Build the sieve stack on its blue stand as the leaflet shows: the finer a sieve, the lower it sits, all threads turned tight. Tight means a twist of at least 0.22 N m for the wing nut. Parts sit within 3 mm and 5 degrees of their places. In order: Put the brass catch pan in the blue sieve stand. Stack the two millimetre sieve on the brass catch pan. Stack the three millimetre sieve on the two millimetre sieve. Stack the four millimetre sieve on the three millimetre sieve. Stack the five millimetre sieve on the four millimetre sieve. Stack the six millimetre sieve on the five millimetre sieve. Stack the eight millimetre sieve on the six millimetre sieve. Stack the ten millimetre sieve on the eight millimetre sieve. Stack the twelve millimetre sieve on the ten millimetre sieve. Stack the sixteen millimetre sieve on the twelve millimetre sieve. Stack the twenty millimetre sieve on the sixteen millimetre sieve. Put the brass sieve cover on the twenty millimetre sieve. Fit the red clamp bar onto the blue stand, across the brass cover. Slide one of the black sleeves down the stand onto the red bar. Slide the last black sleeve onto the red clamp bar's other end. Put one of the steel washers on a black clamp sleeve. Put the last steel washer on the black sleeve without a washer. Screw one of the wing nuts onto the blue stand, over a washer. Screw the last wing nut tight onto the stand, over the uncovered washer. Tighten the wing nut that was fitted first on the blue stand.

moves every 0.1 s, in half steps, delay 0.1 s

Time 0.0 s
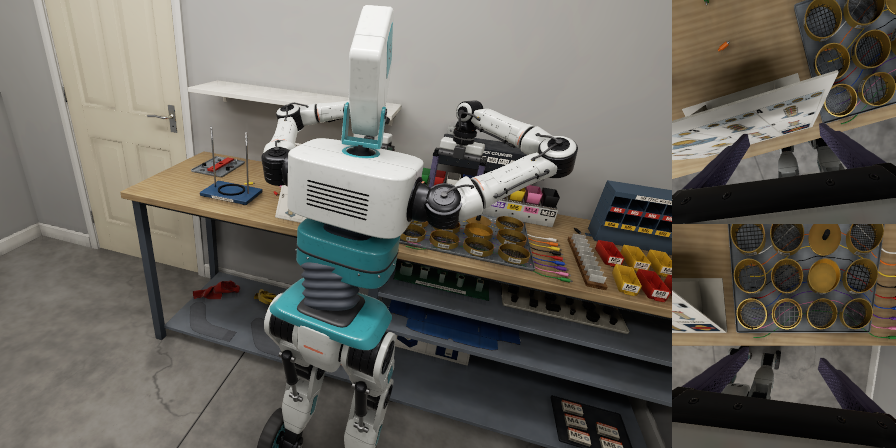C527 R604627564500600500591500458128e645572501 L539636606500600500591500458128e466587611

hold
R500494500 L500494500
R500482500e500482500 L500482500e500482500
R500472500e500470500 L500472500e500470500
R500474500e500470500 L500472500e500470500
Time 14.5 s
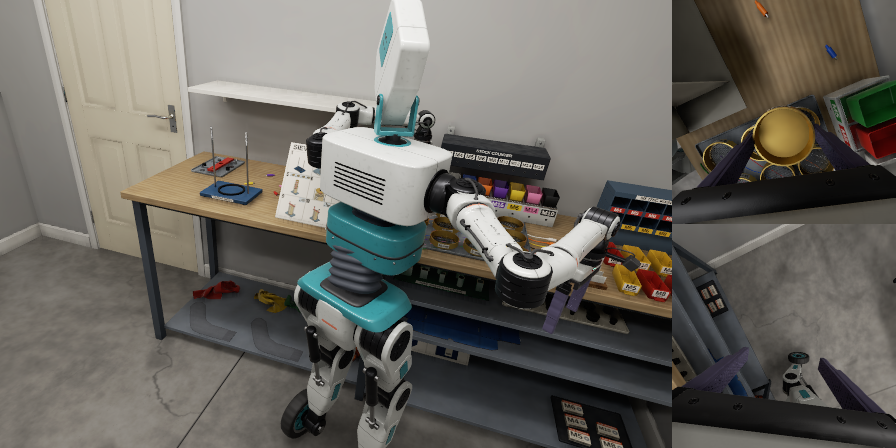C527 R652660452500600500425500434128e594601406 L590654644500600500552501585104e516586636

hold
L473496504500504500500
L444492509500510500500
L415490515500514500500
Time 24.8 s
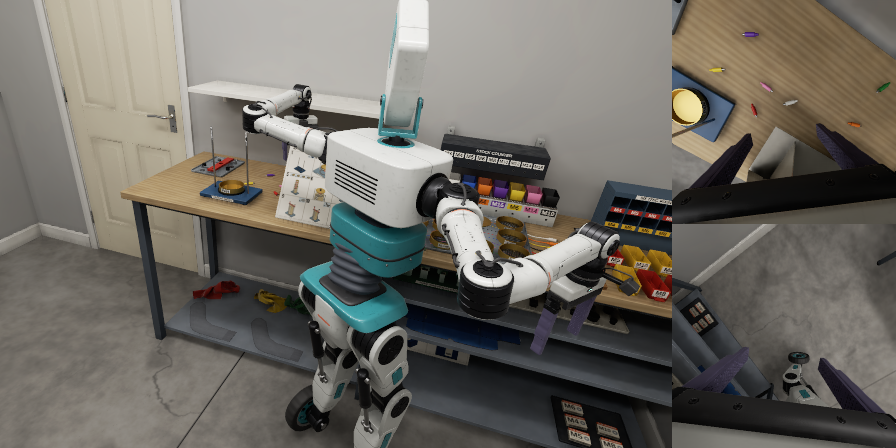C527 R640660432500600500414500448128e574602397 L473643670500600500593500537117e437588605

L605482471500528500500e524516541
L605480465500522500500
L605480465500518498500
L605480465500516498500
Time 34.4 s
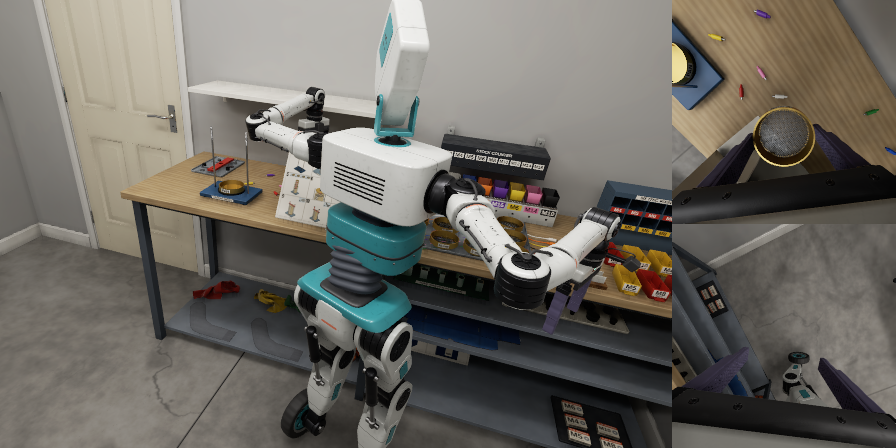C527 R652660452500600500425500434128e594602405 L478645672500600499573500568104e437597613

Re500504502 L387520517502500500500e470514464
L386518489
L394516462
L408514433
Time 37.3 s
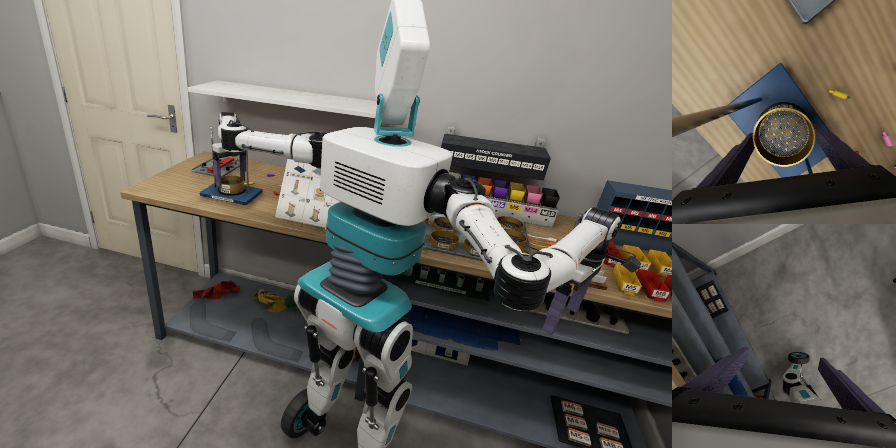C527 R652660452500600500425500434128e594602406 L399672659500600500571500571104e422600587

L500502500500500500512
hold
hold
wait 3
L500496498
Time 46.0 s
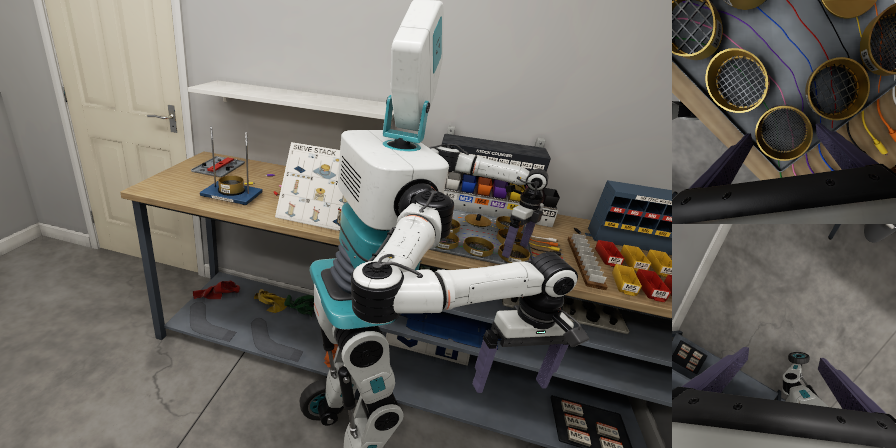C527 R601660397500600500401500485128e527602390 L671679565500600500575500566116e602608595

L500518500
hold
hold
L500498500500498500477
hold
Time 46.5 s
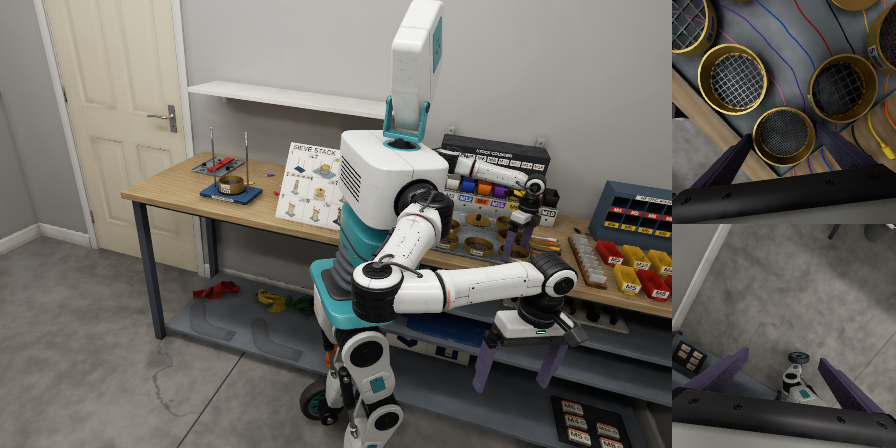C527 R601660397500600500401500485128e527602390 L671682565500600500575500566116e602610594

L500500500
hold
L500496500
L500480500
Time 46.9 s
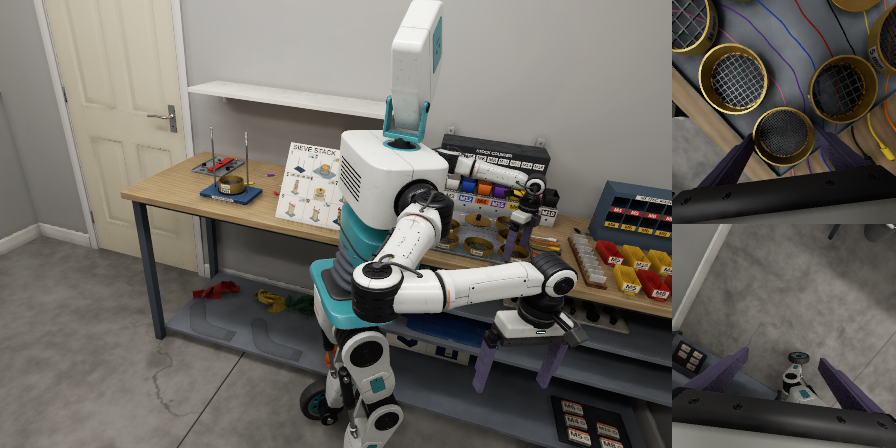C527 R601660397500600500401500485128e527602390 L671682565500600500574500567104e602610594

L498456501
L492434511500502500500
L484420523
L470418540500504500500
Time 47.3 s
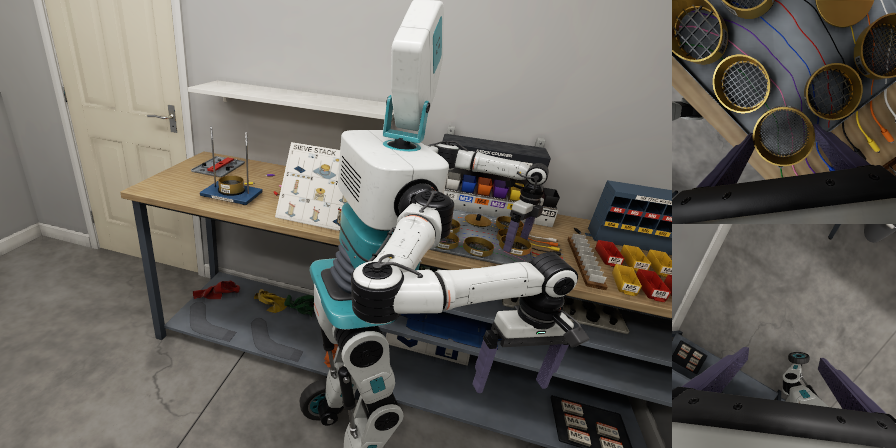C527 R601660397500600500401500485128e527602390 L669669568500600500575500566104e601604600

L457424555
L448434568498506501500
L443442573499510503500
L443446577501510502500
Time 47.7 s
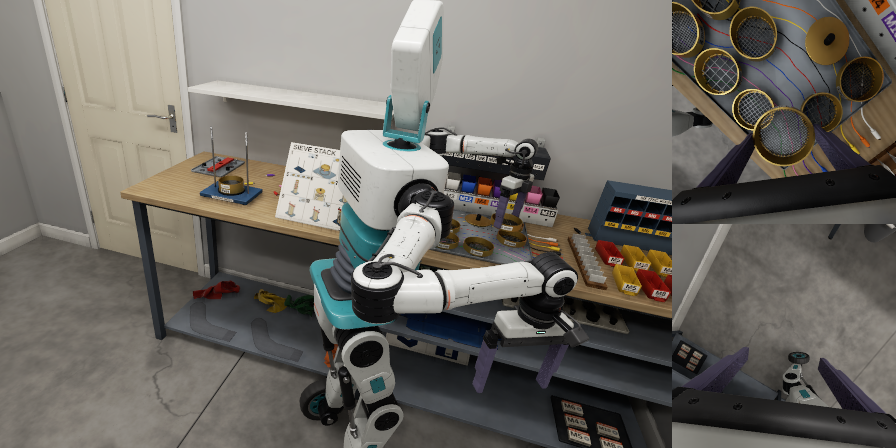C527 R601660397500600500401500485128e527602390 L661655580501600500577499563104e596599613

L443450577501508502500
L445452576499508503500
L448456573499506503500e447468553
L460464561501504502500
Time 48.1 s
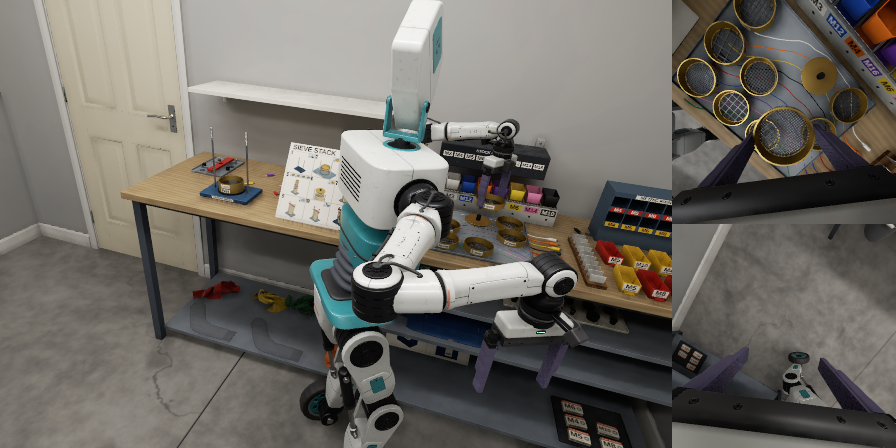C527 R601660397500600500401500485128e527602390 L647643598500600500582500558104e581593631

L471474542
L486488522
hold
hold
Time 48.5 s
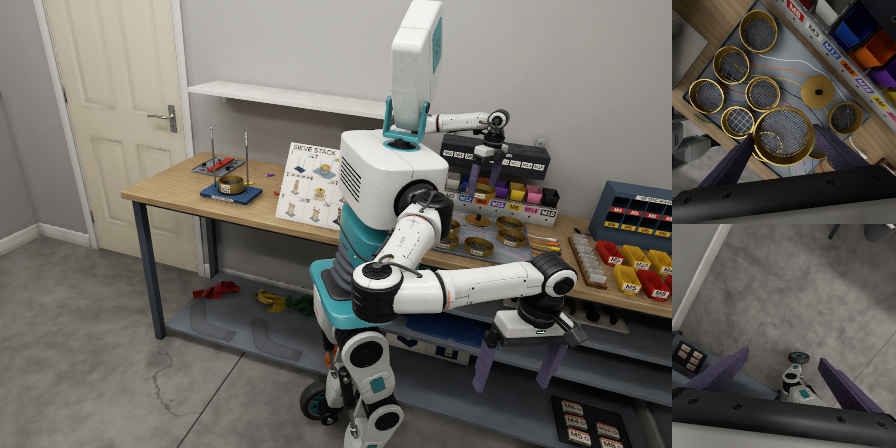C527 R601660397500600500401500485128e527602390 L643640604500600500582500557104e577591634

hold
B500500501
B500500507
B500500520
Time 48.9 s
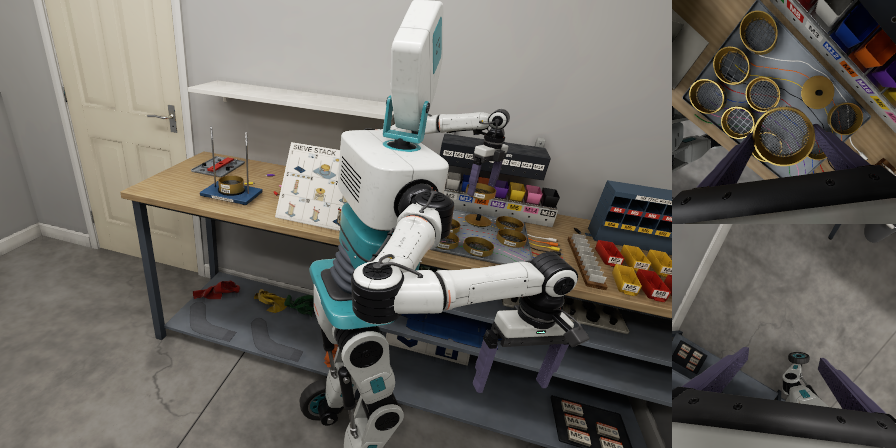C527 R601660397500600500401500484128e527602390 L643640604500600500582500557104e577591634

L498500501 B500500534
R501500502 L497500503 B500500547
B500500557
R503500501 B500500565
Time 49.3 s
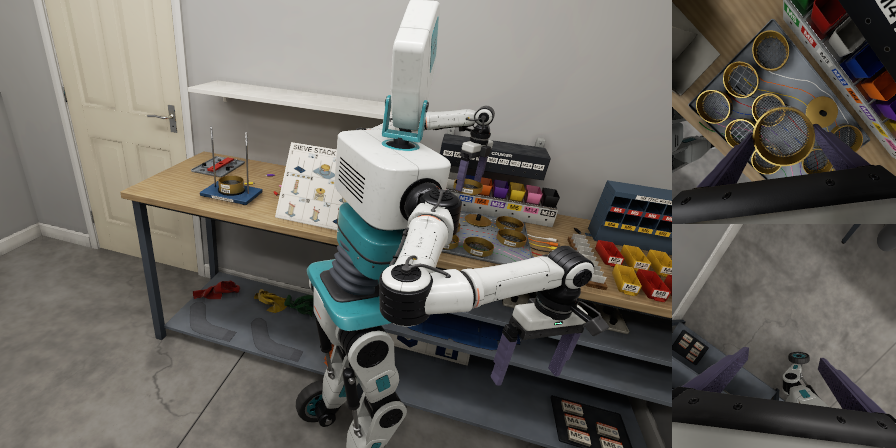C527 R614660406500600500404500473128e538602390 L632640616500600500575500566104e565591638

L498498501 B500500570
B500500573
B500500573
B500500570
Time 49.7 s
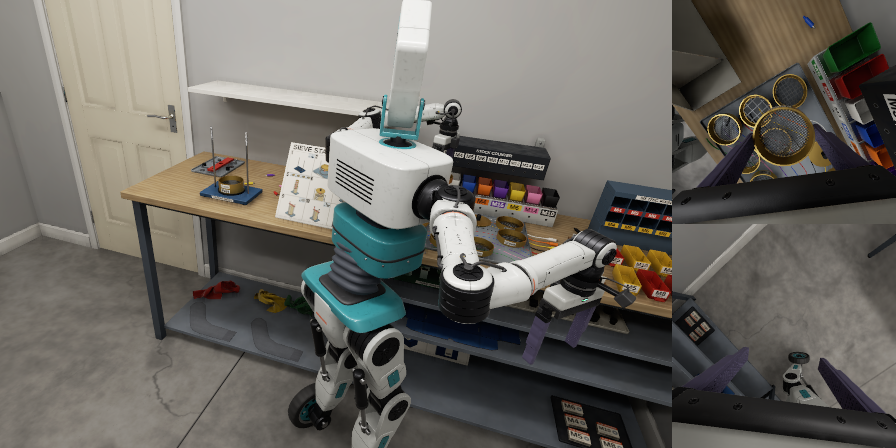C527 R635660426500600500412500453128e565602393 L607640635500600500559500581104e538592642

B500500564
B500500555
B500500544
L502500498 B500500531
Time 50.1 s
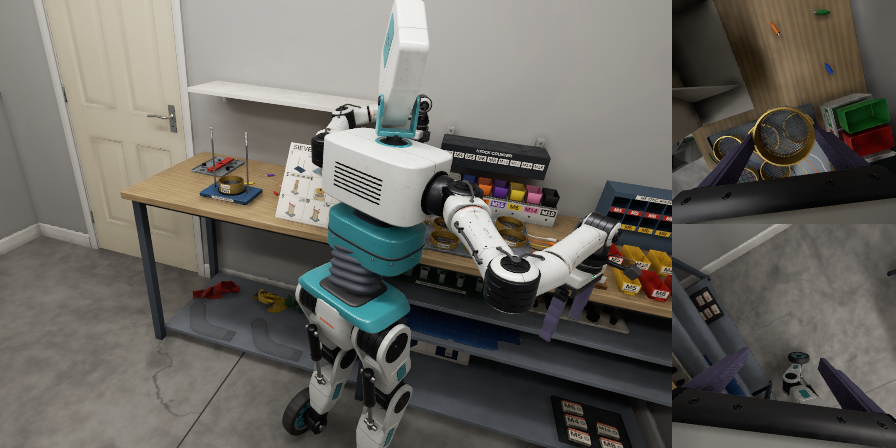C527 R650660448500600500423500437128e591602403 L581640648500600500542500591104e509592640

R498500498 B500500517
R498500496 L504500498
hold
hold
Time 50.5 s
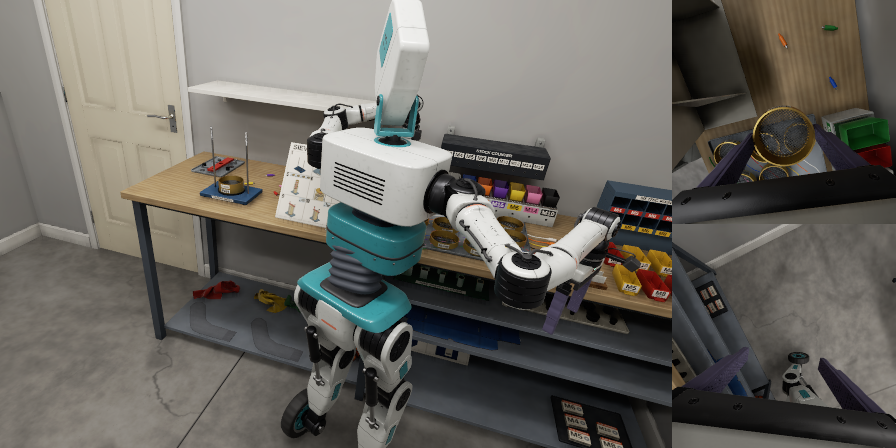C527 R652660451500600500425500434128e593602405 L578640649500600500539500592104e506592639

hold
hold
L475504503500508500500
L449510506500516500500
L422516508500522500500
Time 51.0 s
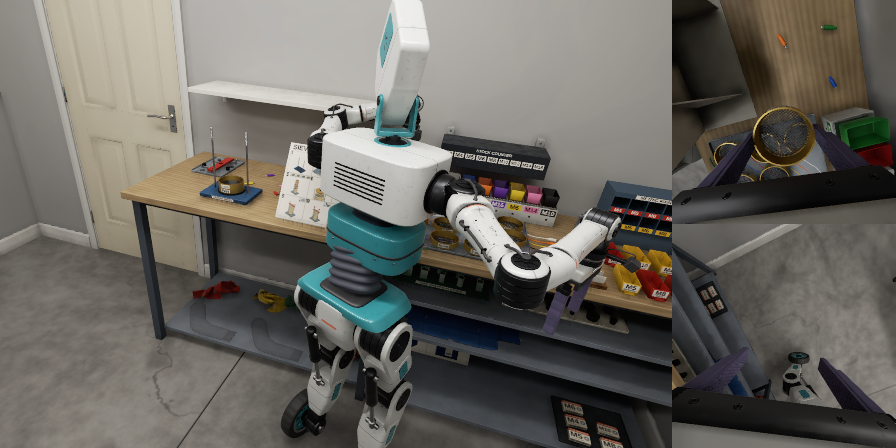C527 R652660451500600500425500434128e593602405 L576640649500600500541500591104e504592639

L404520510498528500500
L396520513498532502500
L395516517500534502500
L395514519500534502500
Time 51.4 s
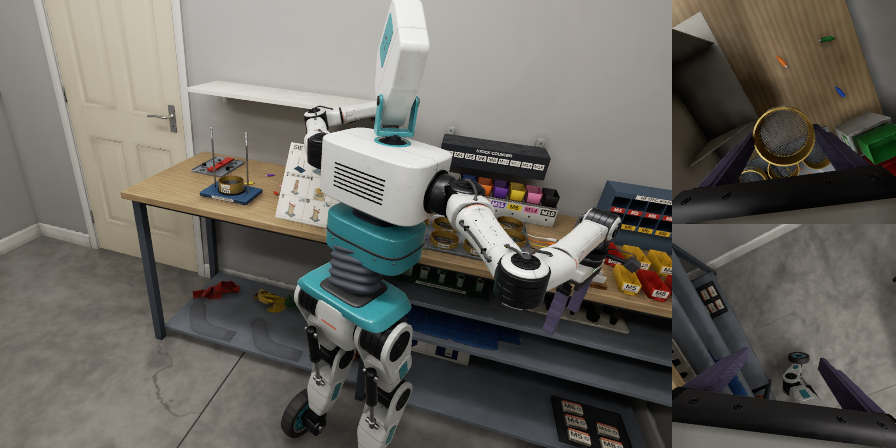C527 R652660451500600500425500434128e593602405 L554645652500600500561500579104e479596638

L393514521498532502500
L394512523498526500500
L394508525500518500500
L394504525500510502500
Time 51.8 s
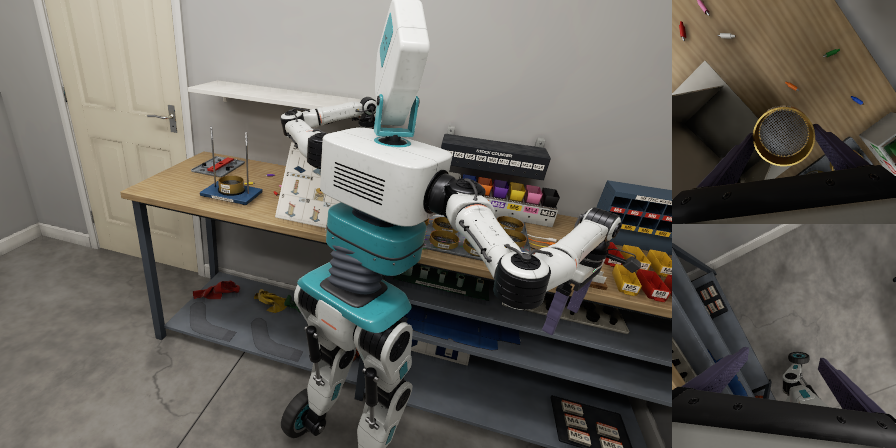C527 R652660451500600500425500434128e593602405 L531648656501600500577500564104e459597631

L396504527500504502500
L397502531500502502500
L397498533
L397496535500502500500
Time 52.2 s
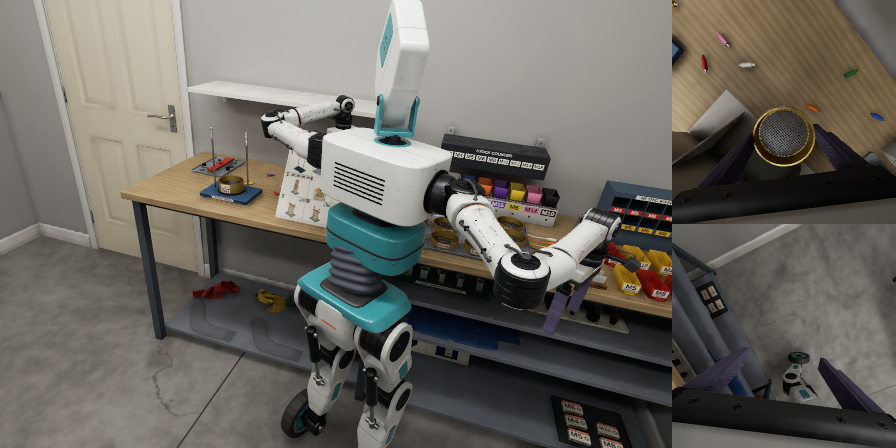C527 R652660451500600500425500434128e593602405 L508648663500600499579500561104e445597621

L396494537
L396492537
L399492536502502502500
L398492527
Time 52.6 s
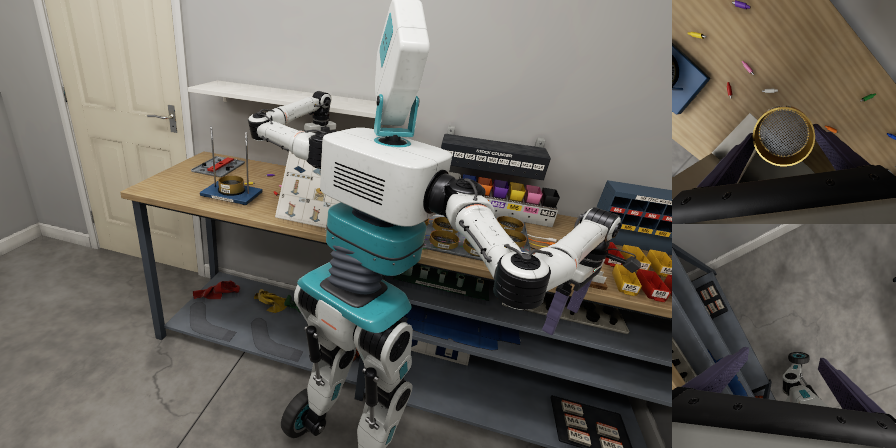C527 R652660451500600500425500434128e593602405 L488647670501600499580500560104e439597615

L395494519502502502500
L393496504e470504464
L394500491500502500500e467508458
L401504467500504500500e463504443
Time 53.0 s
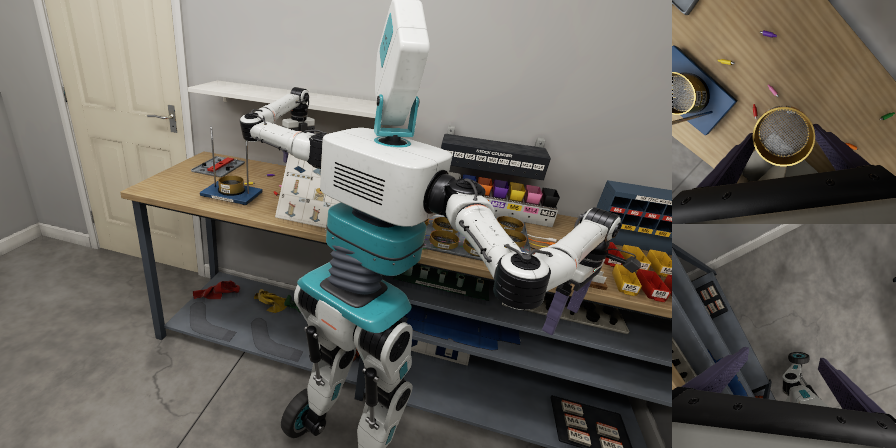C527 R652660451500600500425500434128e593602405 L465646674500600500581500559104e433596608

L410508444e457500426
L429514422500502502500
L447516411e462486402
L452518403498502500500e468484399
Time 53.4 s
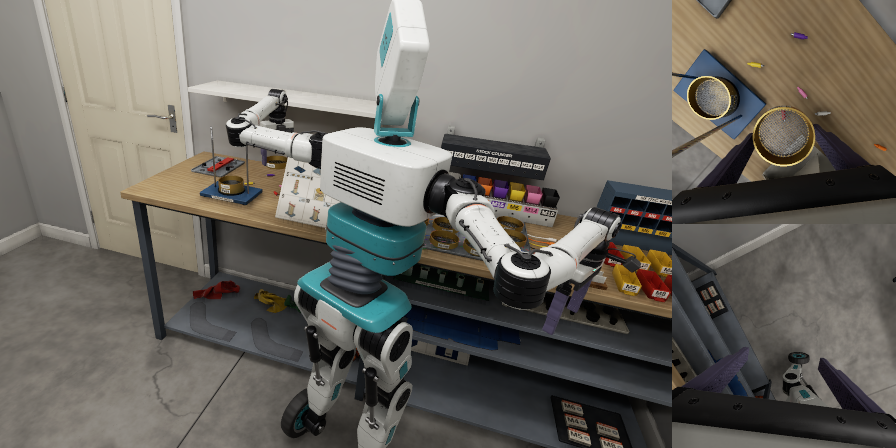C527 R652660451500600500425500434128e593602405 L446648663500600501582500557104e424597592

L450518405498502500500e476498400
L443520412e484508403
L431520421
L417520437498494500500
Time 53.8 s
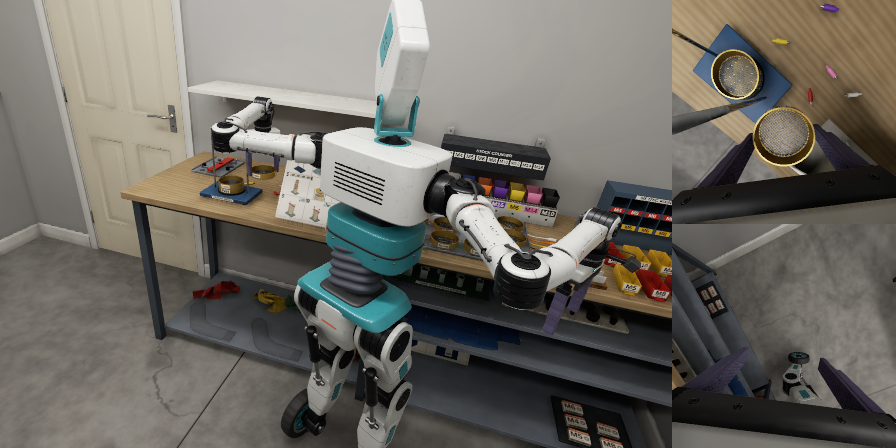C527 R652660451500600500425500434128e593601405 L434653642500600500583500556104e419596569

L407520454498490500500
L399518473500488500500e500510472
L394516491500486502500
L398516511500486502500
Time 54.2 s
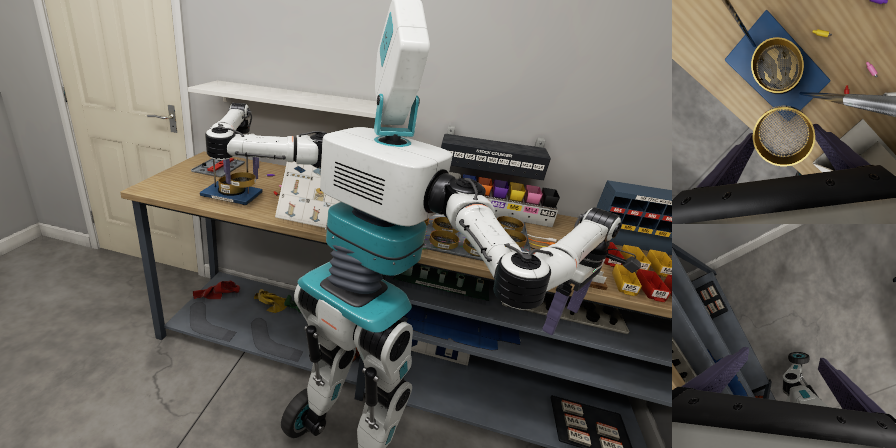C527 R652660451500600500425500434128e593601405 L412657631501600500579499562104e419597558

L407516531500486502500
L442512559
L479506582e505506585
L507504588
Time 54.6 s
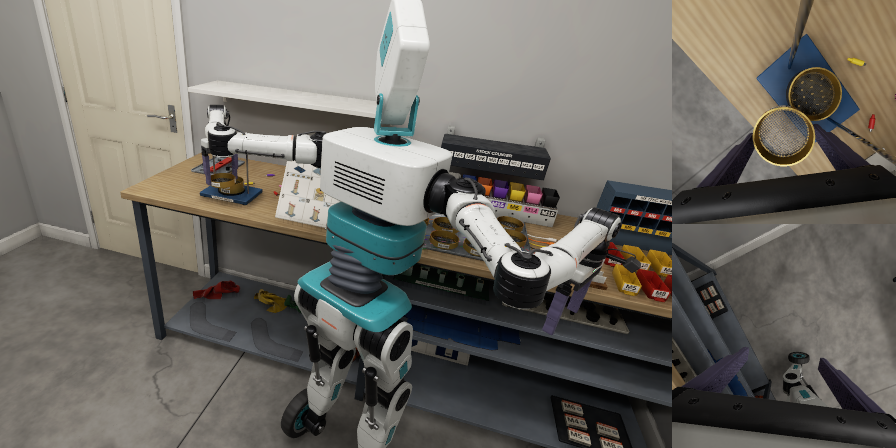C527 R652660451500600500425500434128e593601405 L395661640501600499574499568104e419597572

L520502581
L520502565502498502500
L516504548
L508514529
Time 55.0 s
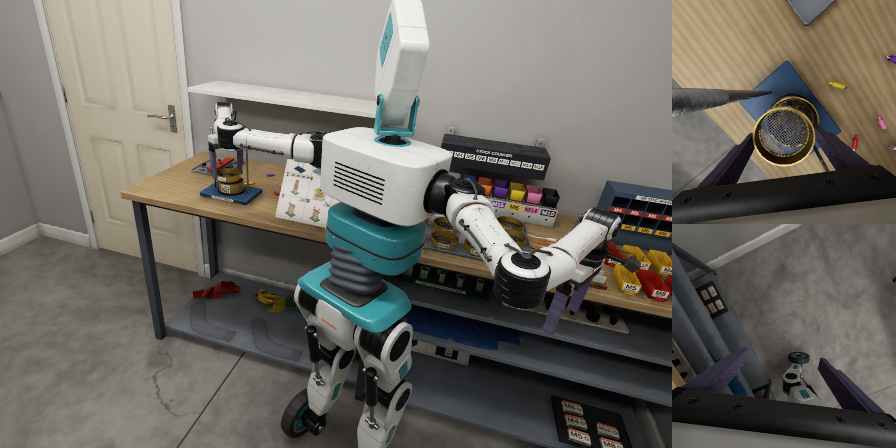C527 R652660451500600500425500434128e593601405 L398661654500600499573500568104e421597583

L504524515
L503524506
L502518502
L502510500
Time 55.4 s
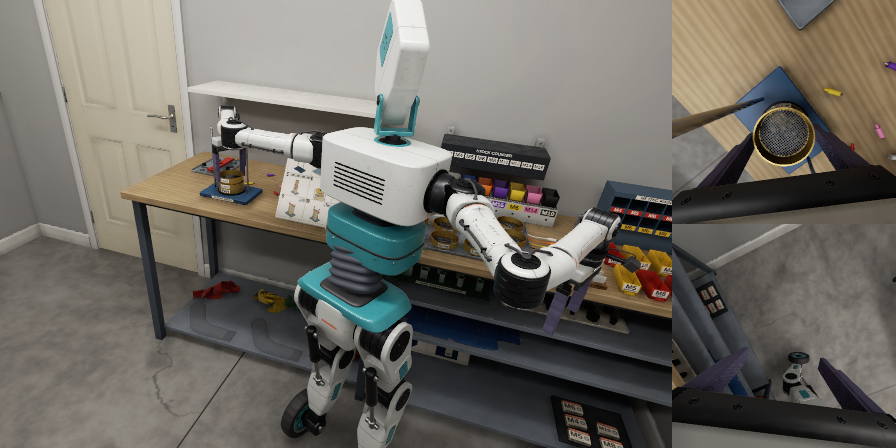C527 R652660451500600500425500434128e593601405 L399666658500600500573500568104e422598587

hold
L500502500
hold
L500502500500500500513
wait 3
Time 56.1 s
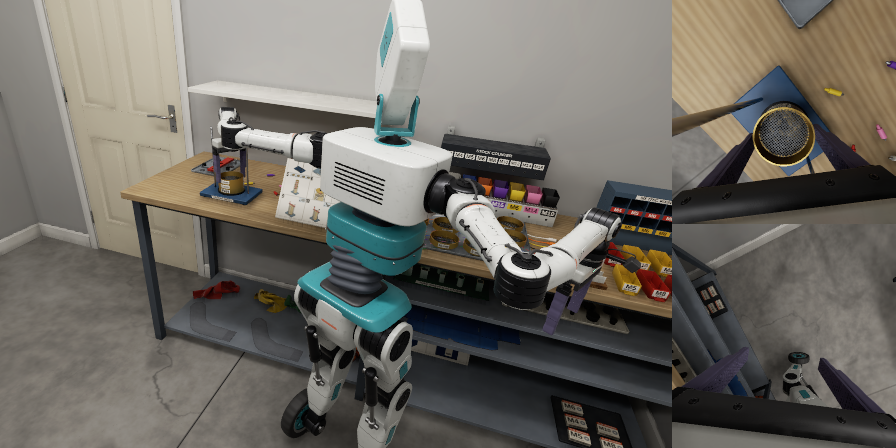C527 R652660451500600500425500434128e593601405 L399667658500600500573500568104e422598587

hold
hold
L500498500
L500482500
L499466496
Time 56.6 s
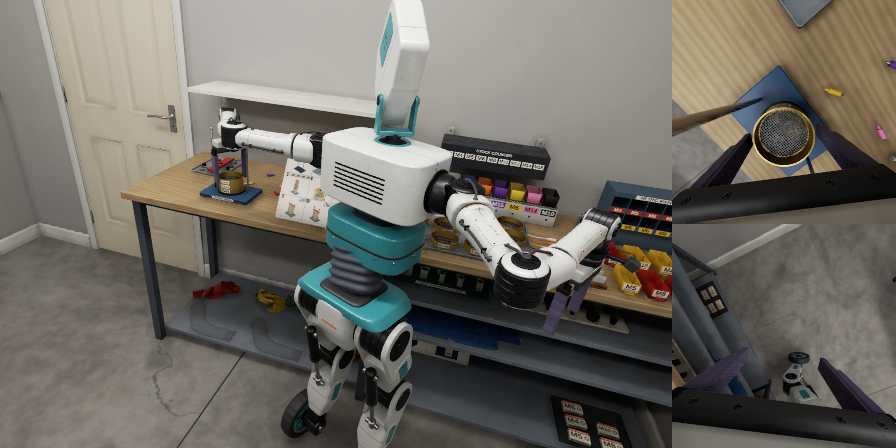C527 R652660451500600500425500434128e593601405 L399667658500600500573500568117e422598587

L492466471e491498473
L483476441e483504445
L476486420
L479492411
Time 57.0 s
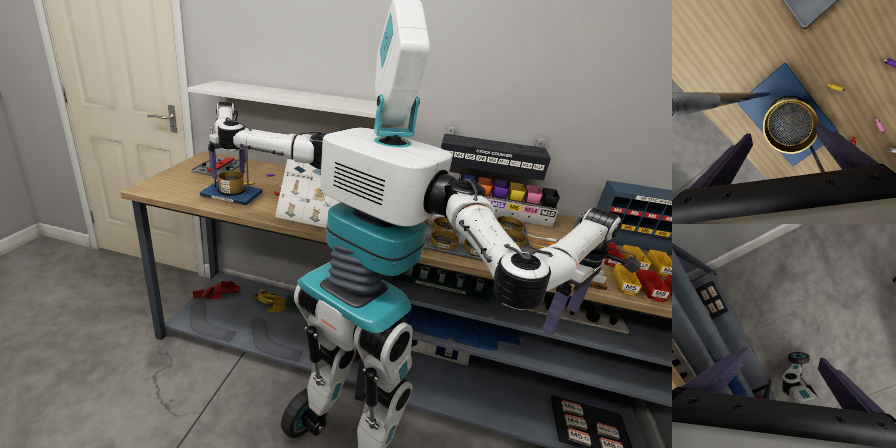C527 R652660451500600500425500434128e593601405 L397660650499600500573500568117e420597576

L493484408
L513470415
L541454435e500494434
L562444455498498498500
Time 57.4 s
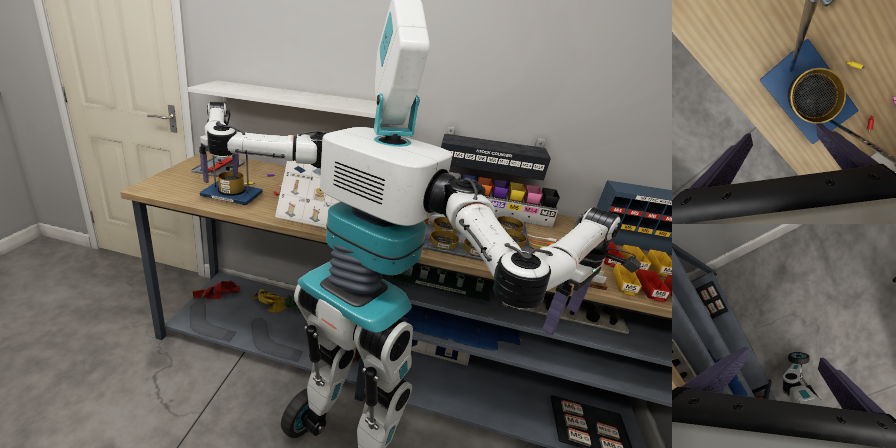C527 R652660451500600500425500434128e593601405 L396657633499600501573500568117e418596561

L572440471498496498500
L571444477
L559456483498496498500
L541468491
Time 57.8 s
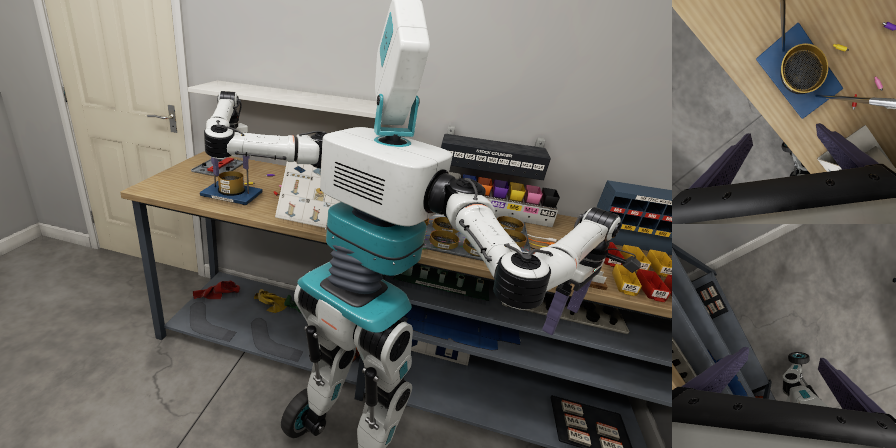C527 R652660451500600500425500434128e593601405 L410644625499600500572500570117e419593552

L523484497
hold
hold
hold
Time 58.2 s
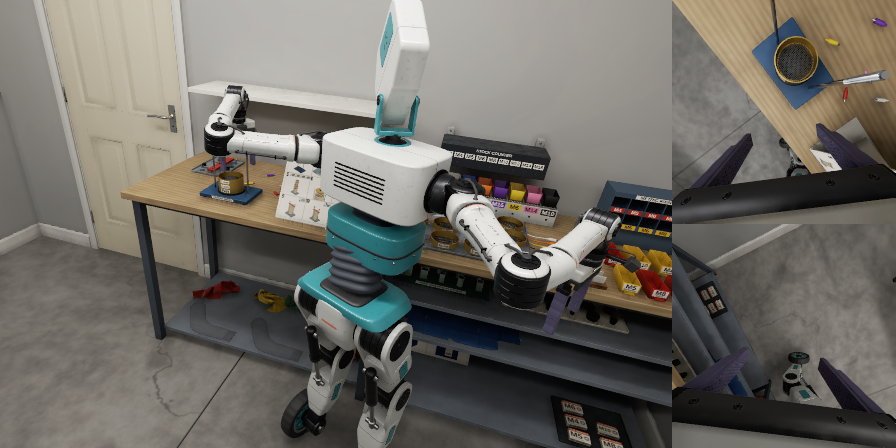C527 R652660451500600500425500434128e593601405 L416640624500600500571500571117e420591551

L500500500
B500500498
B500500488
B500500472
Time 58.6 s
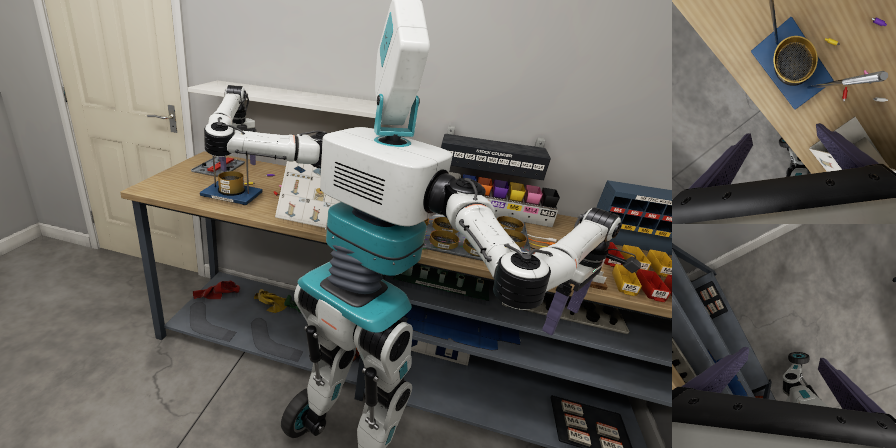C527 R652660450500600500424500435128e593601405 L416640624500600500571500570117e420591552

R498500498 L502500502 B500500457
B500500452
B500500459
B500500475
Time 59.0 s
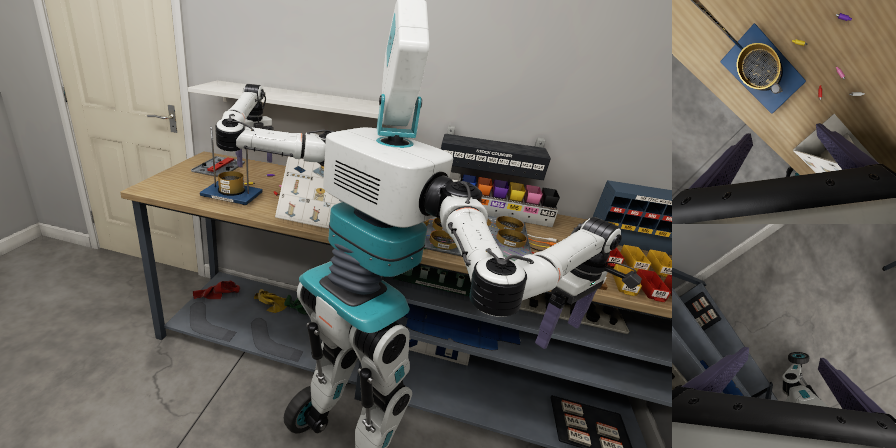C527 R642660434500600500416500446128e577601398 L433640640500600500580500560117e426591567

hold
R502500502 L498500498
hold
hold
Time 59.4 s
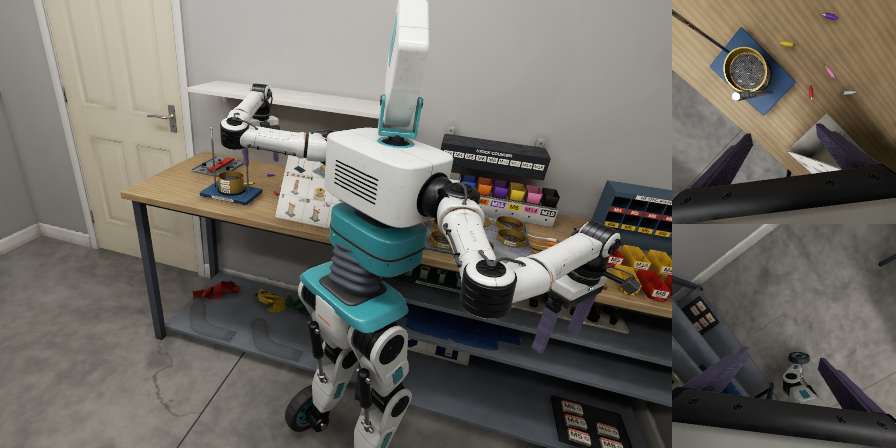C527 R641660433500600500415500447128e576601397 L435640641500600500581500559117e427591569

hold
L513506520500504500500
L529510539500510500500
L548516559500518500500
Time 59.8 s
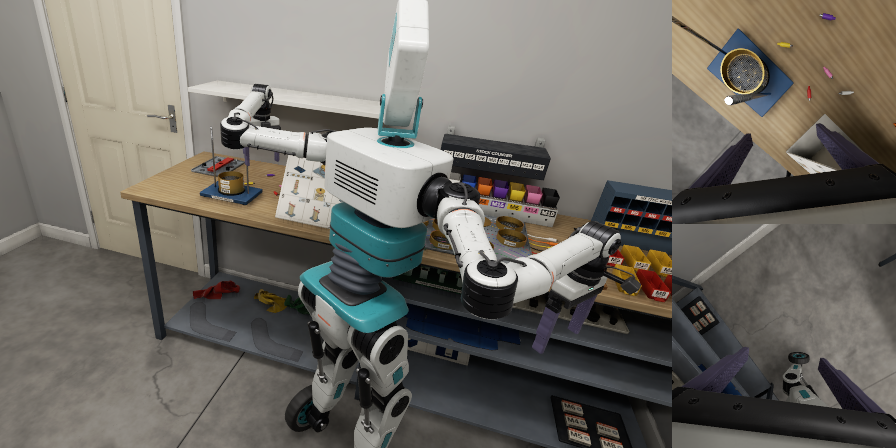C527 R641660433500600500415500447128e576601397 L437641643500600500582500557117e427591570

L562516570500522500500
L576516570500524500500e516482580
L586514563502524500500e520482575
L594510551502522500500e522494571
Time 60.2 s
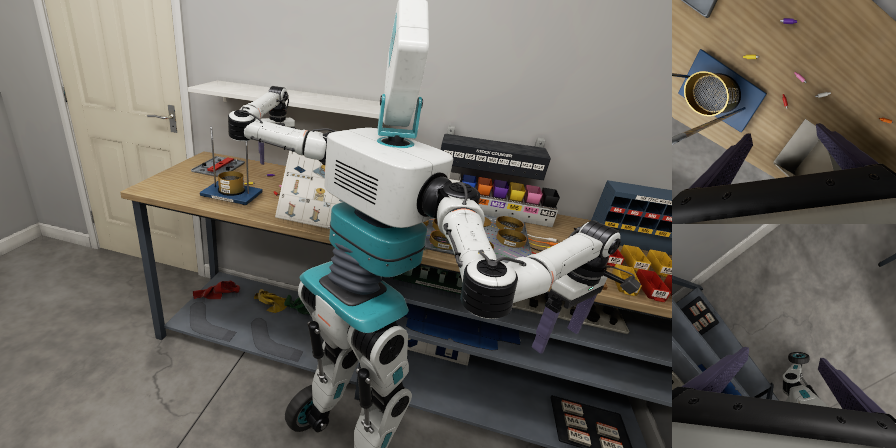C527 R641660433500600500415500447128e576601397 L454644659500600499592500540117e430588589

L599506539502522500500e524506569
L603502529502520500500
L607498517500518500500
L608496505500516498500
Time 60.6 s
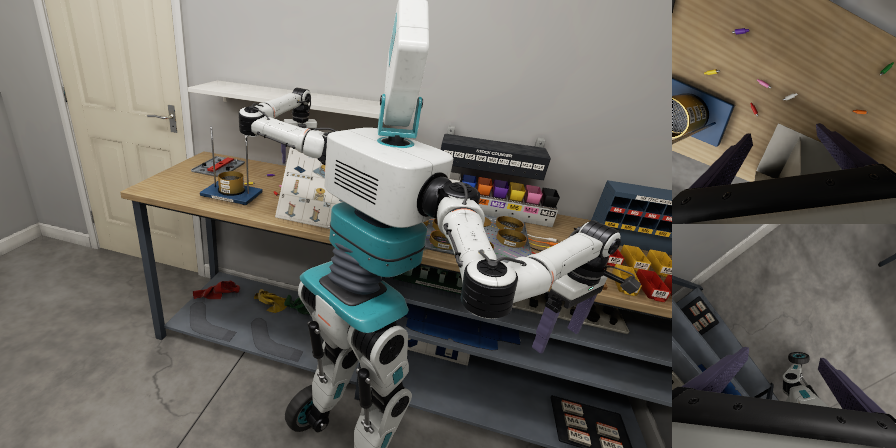C527 R641660433500600500415500447128e576601397 L473645666500600500596501527117e434589600

L608494497500516498500
L606490489500516498500
L606486485500514500500
L603482479500514500500
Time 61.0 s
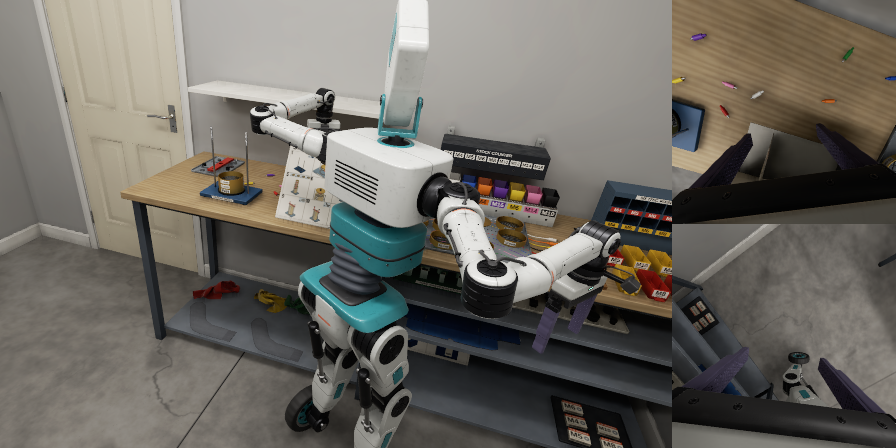C527 R641660433500600500415500447128e576601397 L497643664500600499599500516117e442590613

L603478477500516498500
L601474473500516498500
L599470469500512498500
L597464465500502500500
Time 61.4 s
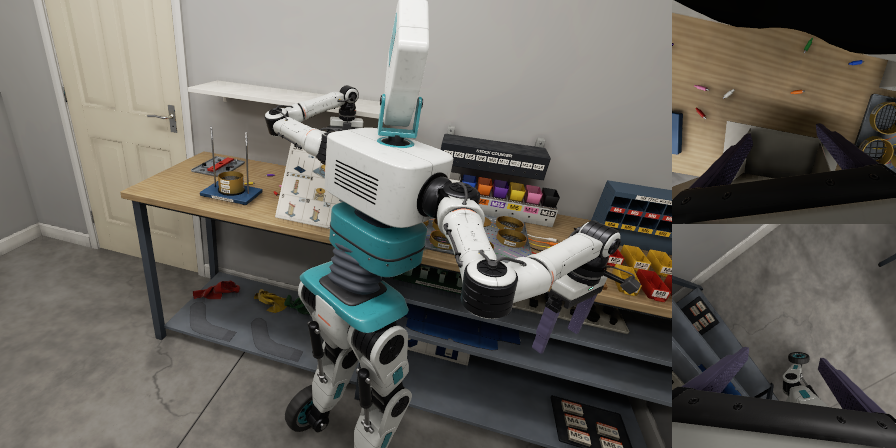C527 R641660433500600500415500447128e576601397 L519638659500600500600500505117e453594626

Re500500498 L593460463500488500500e582508552
Re500500498 L583462463500482498500e571488540
L573460466500480498500e563472528
L571458464500478500500e565460524
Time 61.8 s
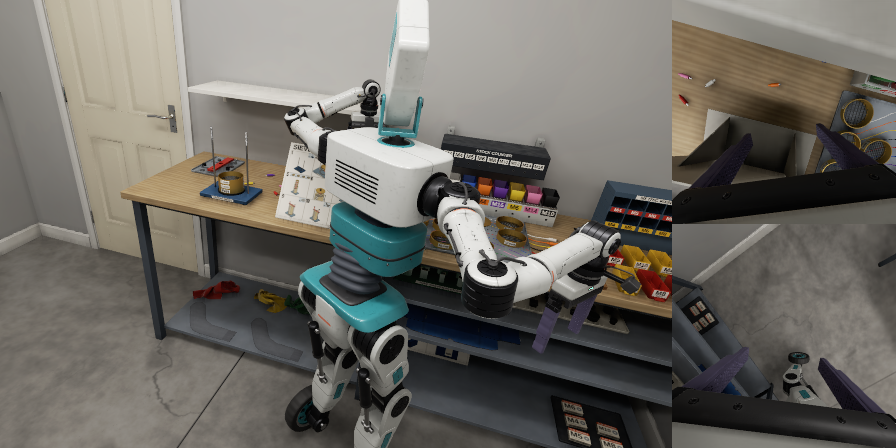C527 R641660433500600500415500447128e576601397 L538630651500600500599500513117e470596637

L577452458500476500500e567452520
L579446452500474498500e573450516
L576444448498474498500e572448510
L576452444498474498500e572442502
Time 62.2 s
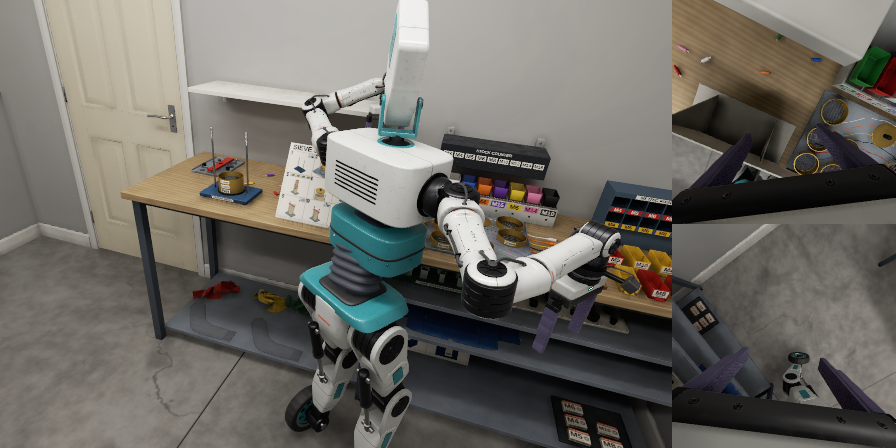C527 R641660433500600500415500447128e576601397 L555619641500600500595500531117e485586642

L578464438500472498500e568438494
L576486430500470498500e560436486
L568516424500468500500e554456488
L556542426500472500500e550482494
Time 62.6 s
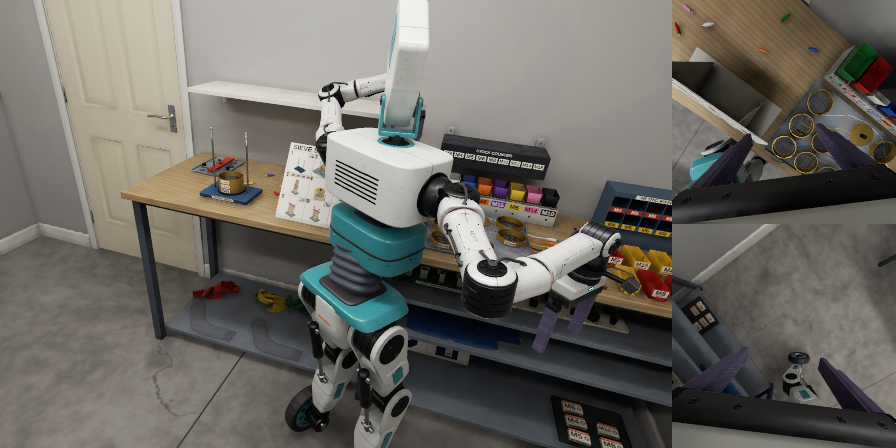C527 R641660433500600500415500447128e576601397 L573614625499600500584500554117e504570640

L546564431498478498500e544502499
L536580435498482498500
L524588441500486498500
L518592445500490498500
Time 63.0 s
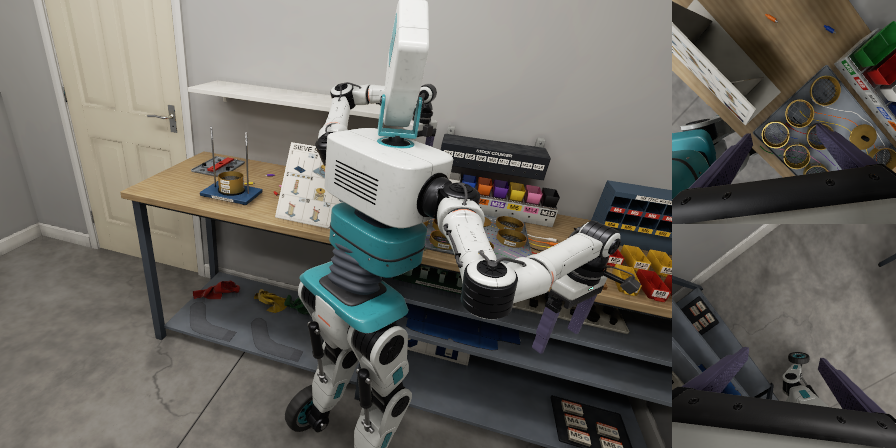C527 R641660433500600500415500447128e576602397 L580628612499600500576500565117e511571640

L512596450498492498500
L509598454498494498500
L507598456498494498500
L505598458500494500500
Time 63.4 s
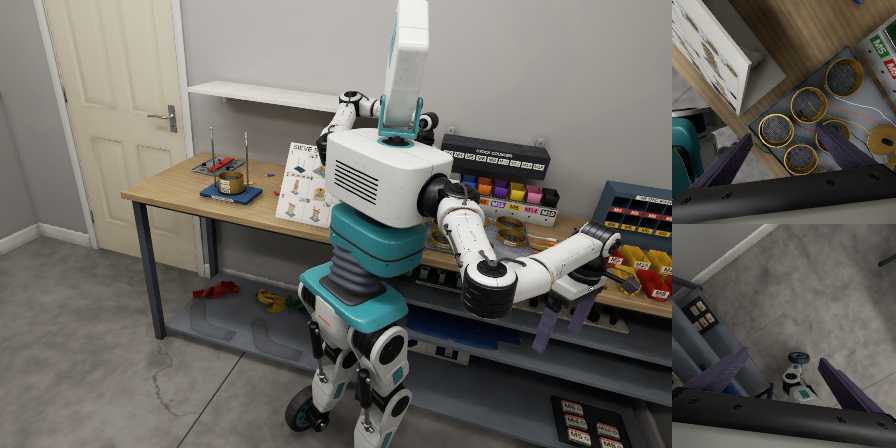C527 R641660433500600500415500447128e576602397 L583649601500600500572500569117e519577641

L501598460500494500500
L499588464
L499572472498496498500
L499548482
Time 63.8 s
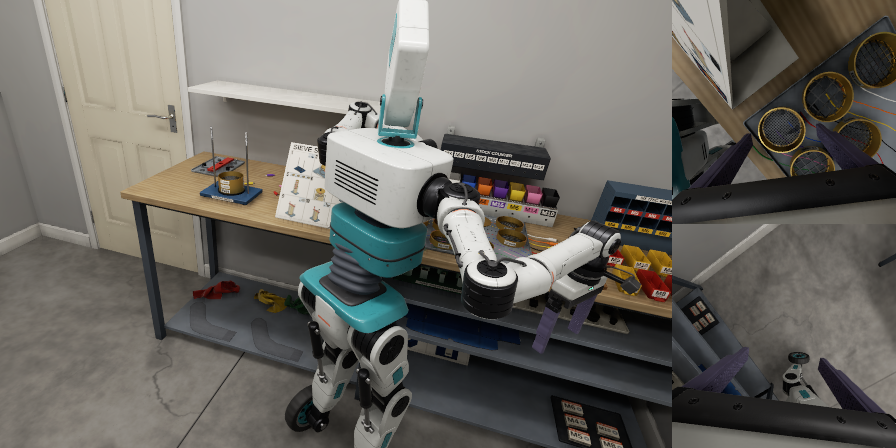C527 R641660433500600500415500447128e576602397 L583669593500600500570500572117e527586641

L500520492
hold
hold
L500500502
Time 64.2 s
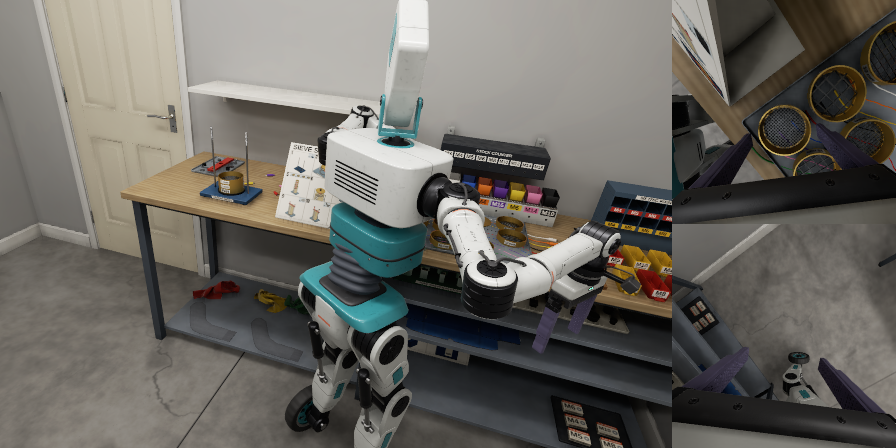C527 R641660433500600500415500447128e576602397 L583673591500600500569500572117e529590641

hold
L500508500
L502524500
L502534502500498500500
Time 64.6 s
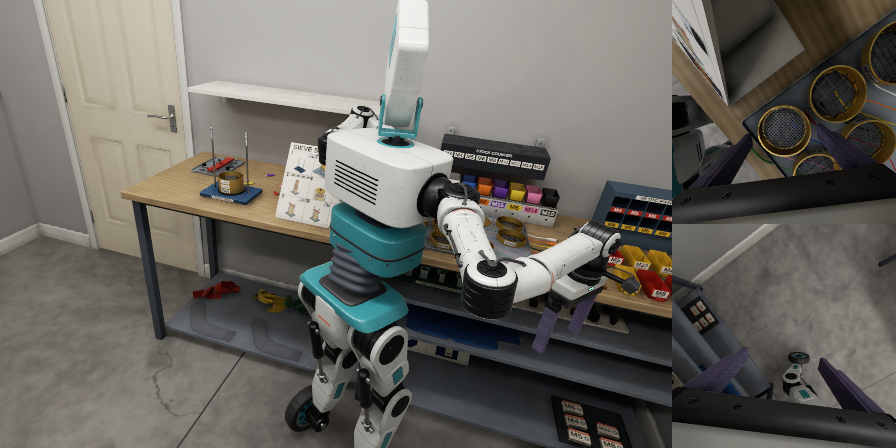C527 R641660433500600500415500447128e576602397 L583675591500600500569500572117e529590641

L502538502
L500530500
hold
L500502500
